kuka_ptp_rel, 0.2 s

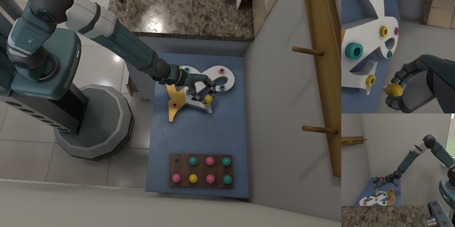R joints -1 36 108 -26 -67, 723 -13 88, 60 -54 -59, 67 74 0, 25, tips 15 27 124, 24 67 125, 6 68 125. Torso joints 550. Base. Camera 633 -366 895, -5 31 -95, 99 16 0

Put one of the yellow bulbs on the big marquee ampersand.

PTP_REL {A1 -0.26, A2 1.75, A3 -0.15, A4 -1.84, A5 -0.04}
GRIP(10.2)
